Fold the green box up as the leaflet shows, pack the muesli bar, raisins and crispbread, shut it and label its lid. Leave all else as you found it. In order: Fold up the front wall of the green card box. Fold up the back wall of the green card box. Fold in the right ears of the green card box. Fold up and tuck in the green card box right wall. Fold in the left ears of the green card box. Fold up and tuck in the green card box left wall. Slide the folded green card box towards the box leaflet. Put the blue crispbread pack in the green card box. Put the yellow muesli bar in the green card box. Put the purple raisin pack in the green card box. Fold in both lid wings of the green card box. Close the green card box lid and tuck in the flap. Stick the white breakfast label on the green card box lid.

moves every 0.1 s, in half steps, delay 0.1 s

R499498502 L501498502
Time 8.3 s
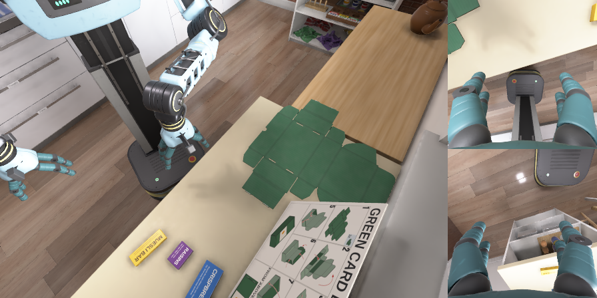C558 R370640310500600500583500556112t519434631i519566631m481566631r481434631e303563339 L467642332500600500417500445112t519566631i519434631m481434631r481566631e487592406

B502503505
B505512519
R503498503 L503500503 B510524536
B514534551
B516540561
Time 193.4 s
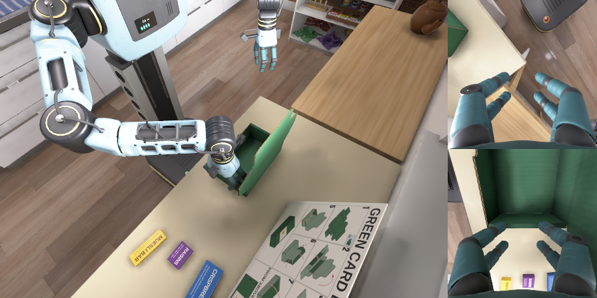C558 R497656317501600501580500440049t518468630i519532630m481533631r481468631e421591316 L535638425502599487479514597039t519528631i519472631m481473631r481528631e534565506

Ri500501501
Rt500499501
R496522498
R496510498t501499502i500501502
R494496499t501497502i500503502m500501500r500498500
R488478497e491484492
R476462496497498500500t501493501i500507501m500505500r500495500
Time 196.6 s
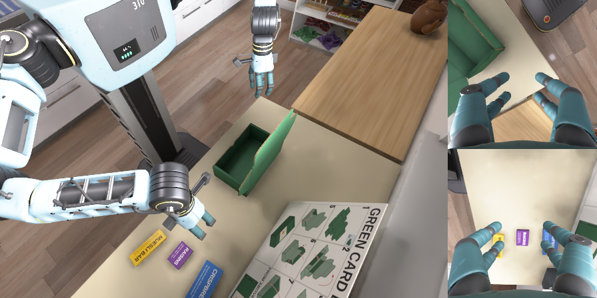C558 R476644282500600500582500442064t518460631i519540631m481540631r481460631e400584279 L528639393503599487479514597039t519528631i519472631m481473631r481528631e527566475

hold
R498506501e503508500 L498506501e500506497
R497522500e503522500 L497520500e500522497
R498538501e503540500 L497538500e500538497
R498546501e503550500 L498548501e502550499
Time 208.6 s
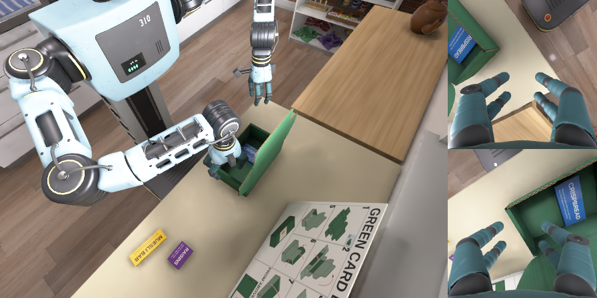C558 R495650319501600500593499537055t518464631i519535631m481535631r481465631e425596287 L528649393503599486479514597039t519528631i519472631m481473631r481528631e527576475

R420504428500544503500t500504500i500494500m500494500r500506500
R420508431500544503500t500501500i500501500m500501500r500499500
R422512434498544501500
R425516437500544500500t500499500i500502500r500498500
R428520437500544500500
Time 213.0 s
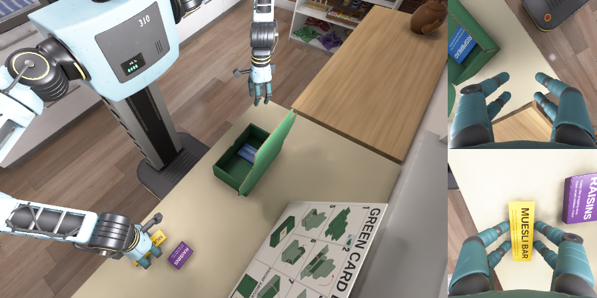C558 R440673270500600500570500429035t518474631i519526631m481526631r481474631e369591284 L528649393503599486479514597039t519528631i519472631m481473631r481528631e527576475

Rt500503499i500495499m500496499r500505499
Rm500496499
hold
Rr500504499
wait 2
R498476501
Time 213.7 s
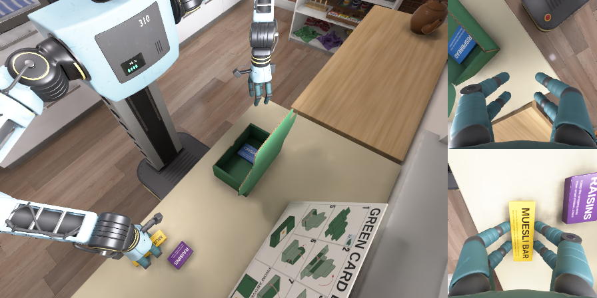C558 R440673270500600500570500429033t518476630i519525631m481525631r481476631e369591284 L528649393503599486479514597039t519528631i519472631m481473631r481528631e527576475

R500452503500498500500
R511432511500492500500
R524428524500484500500
R544442539500472500500e529494488
R558462554500464500500
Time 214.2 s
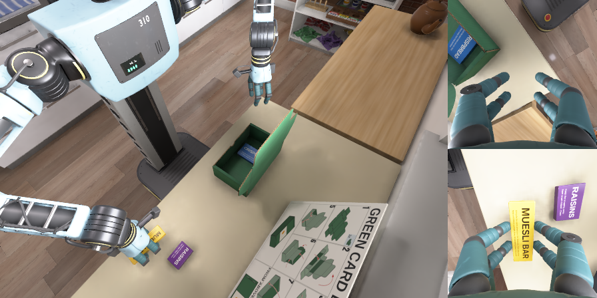C558 R442662272501600500574500433033t518476630i519525631m481525631r481476631e369589283 L528649393503599486479514597039t519528631i519472631m481473631r481528631e527576475

R565476560500458500500
R568480564500456500500
R568480564500456500500
R568480564500456500500
R568482564500456500500
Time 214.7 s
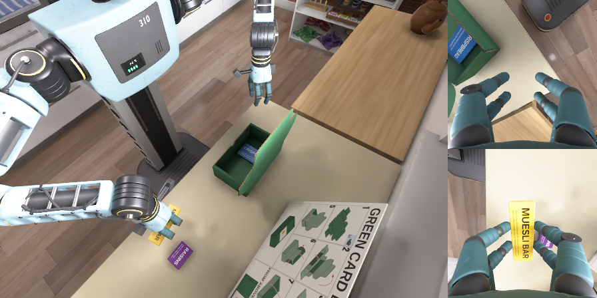C558 R456657284500600500591500458033t518476630i519525631m481525631r481476631e380591280 L528649393503599486479514597039t519528631i519472631m481473631r481528631e527576475

R568482564500456500500
R568482564500456500500
R568482564502456499500
R567482562502456499500
R565482560502458499500
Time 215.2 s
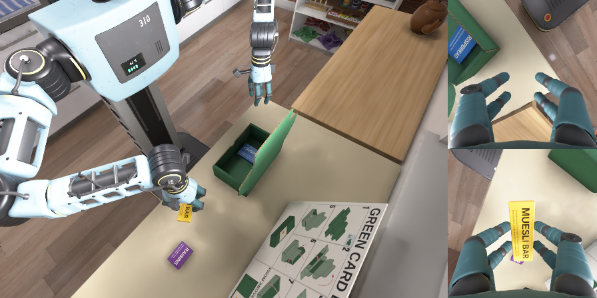C558 R473652300500600500600500495033t518476630i519525631m481525631r481476631e401595280 L528649393503599486479514597039t519528631i519472631m481473631r481528631e527576475

R564486559499458498500e580500514
R562490556499456498500e578498518
R561494554499456498500e575496520
R558496551502456499500
R558498548502456499500
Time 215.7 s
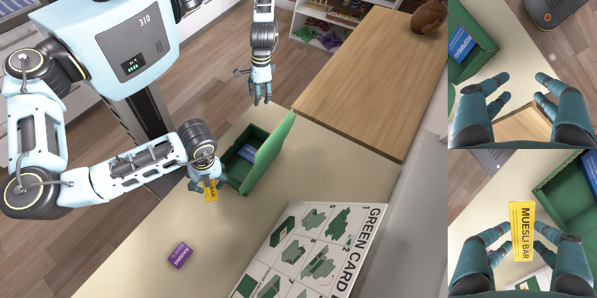C558 R488650312500600500596501529033t518476630i519525631m481525631r481476631e419595284 L528649393503599486479514597039t519528631i519472631m481473631r481528631e527576475

R558500548502456499500
R557500549499458498500
R557498549499458498500
R556498548500456497500
R556500548502456499500
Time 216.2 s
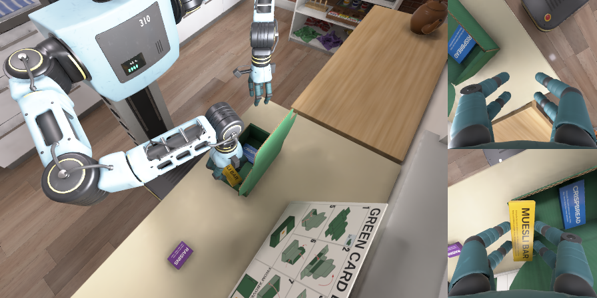C558 R502650323499600500581501559033t518476630i519525631m481525631r481476631e434595292 L528649393503599486479514597039t519528631i519472631m481473631r481528631e527576475

R553500545502458499500
R548498541499464498500
R531498526499476498500
hold
hold
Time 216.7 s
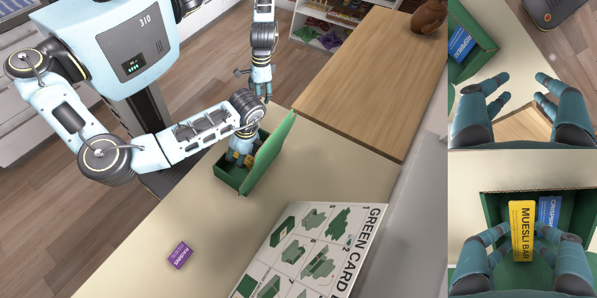C558 R512650332499600500562501578033t518476630i519525631m481525631r481476631e443595299 L528649393503599486479514597039t519528631i519472631m481473631r481528631e527576475

R496498498500500497500
hold
hold
R496526501
R496554501500498500500
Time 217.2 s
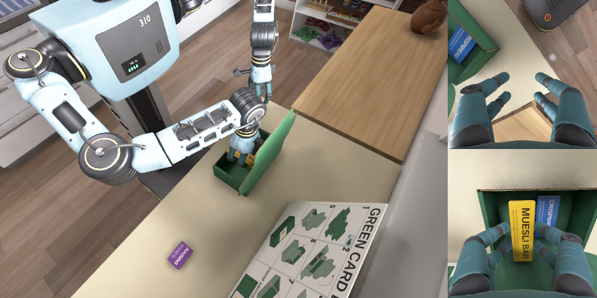C558 R512650332500600500561500579033t518476630i519525631m481525631r481476631e443595299 L528649393503599486479514597039t519528631i519472631m481473631r481528631e527576475

R496578501
R496584501e499530511
R497574500
R497560500
R497542500
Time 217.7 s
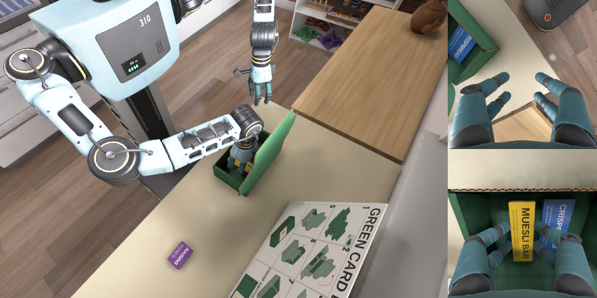C558 R512667332500600500560500580033t518476630i519525631m481525631r481476631e443602302 L528649393503599486479514597039t519528631i519472631m481473631r481528631e527576475

R496528501t500501500i500496499m500497499r500503499
R497514500i500499500m500499500r500501500
R497506500t500499500i500501500m500501500r500499500
Rt500497500i500504500m500503500r500497500
Rt500495500i500505500m500505500r500495500
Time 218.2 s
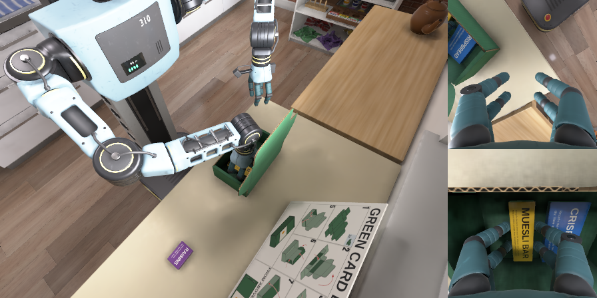C558 R512672332500600500560500580034t518475631i519525631m481526631r481475631e442604303 L528649393503599486479514597039t519528631i519472631m481473631r481528631e527576475

Rt500494500i500506500m500506500r500493500
hold
hold
R498496501
R498486501
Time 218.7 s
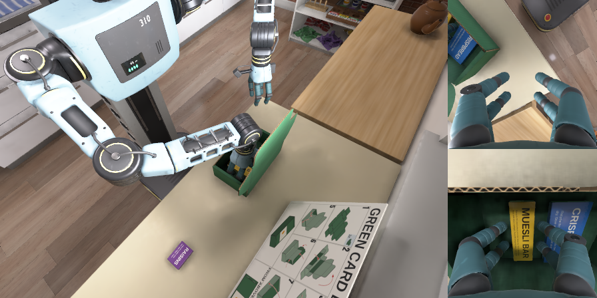C558 R512672332500600500560500580047t518468631i519531631m481532631r481468631e442604302 L528649393503599486479514597039t519528631i519472631m481473631r481528631e527576475

R497472500
R497462500
R497454500
R497444500
R497432500
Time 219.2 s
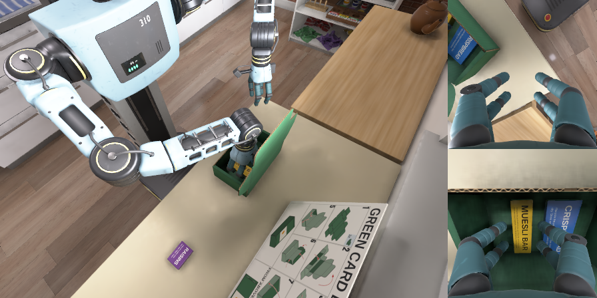C558 R512666332500600500560500580047t518468631i519532631m481532631r481468631e442602301 L528649393503599486479514597039t519528631i519472631m481473631r481528631e527576475

R497422500
R495422497500502500500t500499500i500501500m500501500r500499500
R481446482500516500500e490474480
R466474466501530502500t500498500i500502500m500502500
R454492452501540502500r500499500
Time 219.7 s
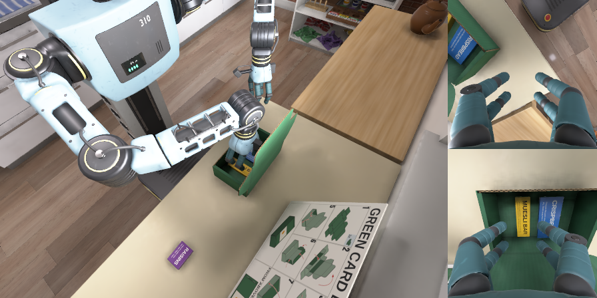C558 R510650331500600500565500576048t518468631i519532631m481532631r481467631e440595296 L528649393503599486479514597039t519528631i519472631m481473631r481528631e527576475

R451498447500542500500t500498500i500502500m500502500r500498500
R451500447500542500500
R450500450500542500500t500498500i500502500m500502500r500498500
R450500450501542502500
R451498447501544502500i500502500m500502500r500498500
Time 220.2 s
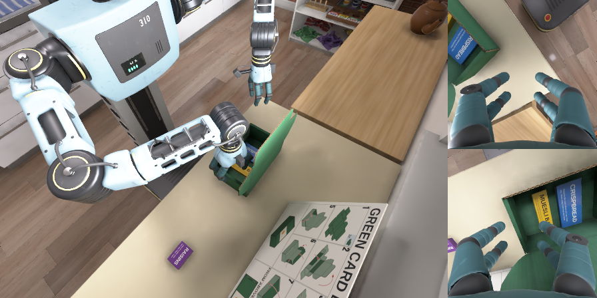C558 R500650319501600500586499551053t518465631i519534631m481534631r481466631e428596288 L528649393503599486479514597039t519528631i519472631m481473631r481528631e527576475

R451498447500544500500
R451500447498544501500t500498500i500502500m500502500r500498500
R452504446498542501500e447494478
R453506443501542502500
R452510439500542500500
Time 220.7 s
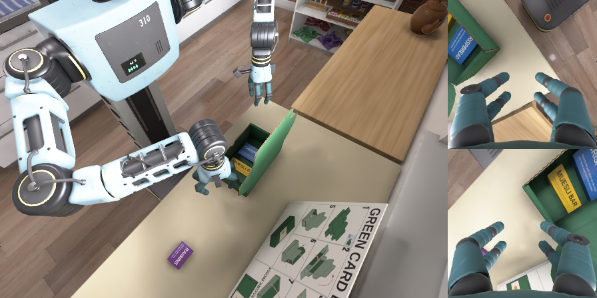C558 R489650307500600500598500520057t518463631i519536631m481536631r481464631e415595282 L528649393503599486479514597039t519528631i519472631m481473631r481528631e527576475

R454516435500542500500
R454522432500542500500
R456526428500544500500
R455528426498544501500
R456528425498542501500
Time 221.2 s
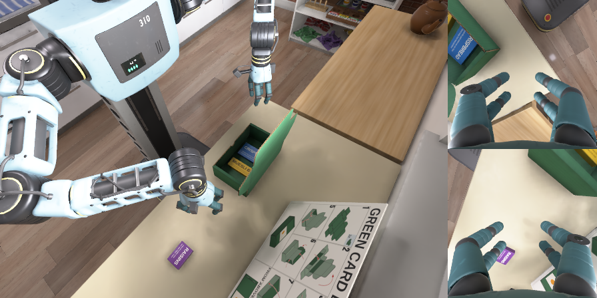C558 R480654293501600500599499489057t518463631i519536631m481537631r481464631e404596280 L528649393503599486479514597039t519528631i519472631m481473631r481528631e527576475

R456528425500542500500
R455528426500542500500
R455528426500544500500
R456528428498542501500e469494499
R460526433498538501500
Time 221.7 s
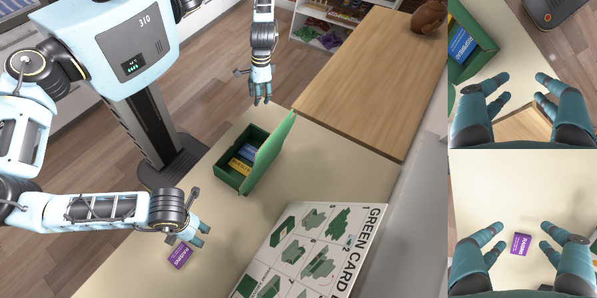C558 R469662275500600501589500454058t518463631i519536631m481537631r481464631e393596280 L528649393503599486479514597039t519528631i519472631m481473631r481528631e527576475

R465520443498532501500
R477512465500522500500
R490504485499510498500
hold
hold
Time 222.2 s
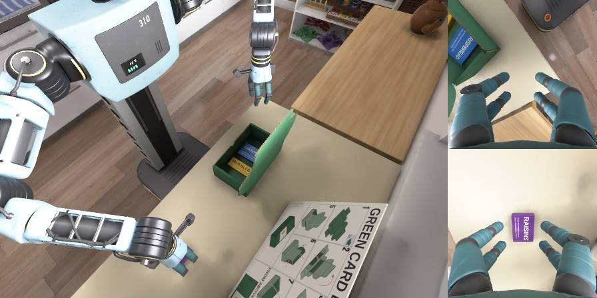C558 R464665265500600500578500438058t518463631i519536631m481537631r481464631e390596280 L528649393503599486479514597039t519528631i519472631m481473631r481528631e527576475

hold
R498514501
R498530501
R501540502
R501540502500502500500
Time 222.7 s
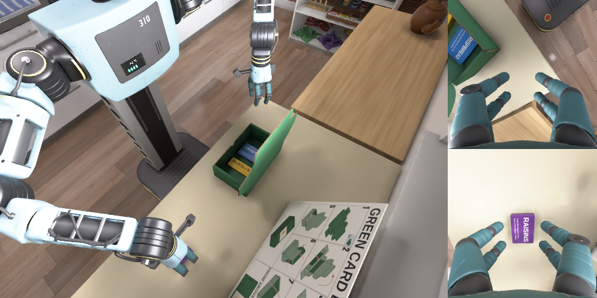C558 R464669265500600500579500438058t518463631i519536631m481537631r481464631e391597280 L528649393503599486479514597039t519528631i519472631m481473631r481528631e527576475

R500526500
R498512501
hold
Rt500506500i500494500m500494500r500506500
Rt500502500i500498500m500498500r500502500
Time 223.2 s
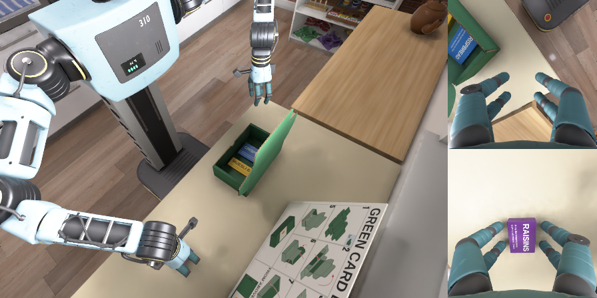C558 R464673265500600500578500437058t518463631i519536631m481537631r481464631e392599280 L528649393503599486479514597039t519528631i519472631m481473631r481528631e527576475

Rt500504500i500494500m500494500r500506500
Rt500505500i500495500m500495500r500505500
hold
Rt500505500i500495500m500495500r500505500
Rt500504500i500495500m500495500r500505500
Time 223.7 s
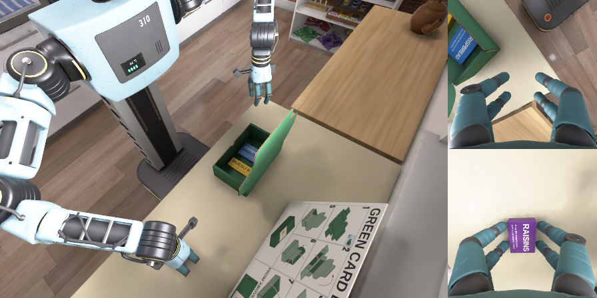C558 R464673265500600500578500437043t518470631i519530631m481530631r481470631e392599280 L528649393503599486479514597039t519528631i519472631m481473631r481528631e527576475

Rt500501500i500498500m500499500r500501500
Rt500502500i500495499m500495499r500505499
hold
hold
Rr500504499
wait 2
R498476501
R501452504500498500500
R508430517500490500500
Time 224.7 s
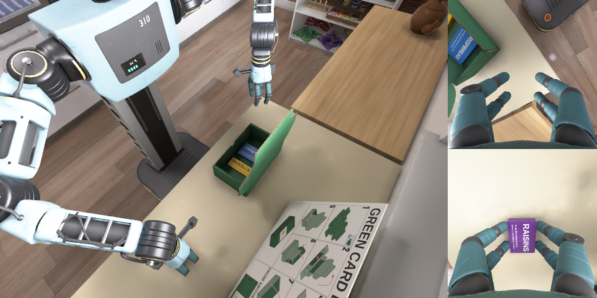C558 R465669265500600500578500438041t518471631i519528631m481528631r481472631e391598280 L528649393503599486479514597039t519528631i519472631m481473631r481528631e527576475

R516426533500482500500
R526438553500470500500
R536458568500462500500
R542472576500456500500
R545478579500456500500e546498500
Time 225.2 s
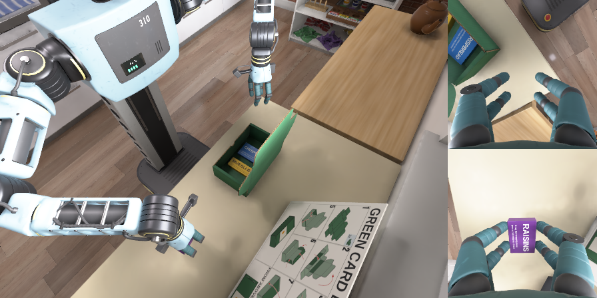C558 R470658275500600500589500454041t518471631i519528631m481528631r481472631e393595280 L528649393503599486479514597039t519528631i519472631m481473631r481528631e527576475

R543478581500456500500
R542478579500454500500
R542476579500454500500
R542478579503454500500
R546480581503456500500
